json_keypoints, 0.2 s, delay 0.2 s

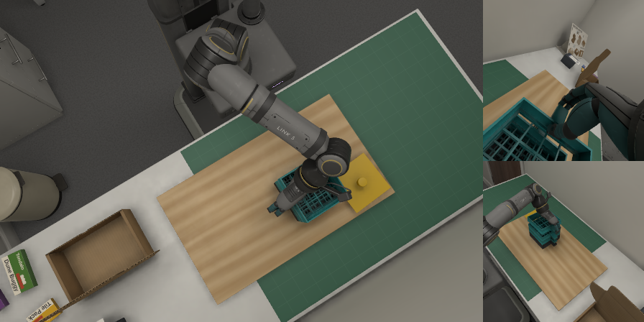R 509 -93 174, 15 -4 -99, 1 -100 4, 36, tips 13 13 104, 18 62 105, 3 62 105. Base. Camera 461 -194 1045, -12 7 -99, 52 85 0
{"arm": {"points": [491.1, -87.9, 292.4, 509.0, -64.6, 172.7, 509.4, -120.5, 175.0], "thumb": [13.0, 13.2, 104.4], "index": [18.1, 61.5, 105.3], "middle": [3.0, 61.9, 105.0]}, "base": [0.0, 0.0, 0.000]}

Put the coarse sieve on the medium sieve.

{"arm": {"points": [491.9, -88.1, 277.8, 509.0, -71.9, 158.4, 509.3, -112.8, 159.9], "thumb": [14.1, 30.1, 101.3], "index": [17.7, 51.2, 103.3], "middle": [3.1, 55.5, 103.2]}}
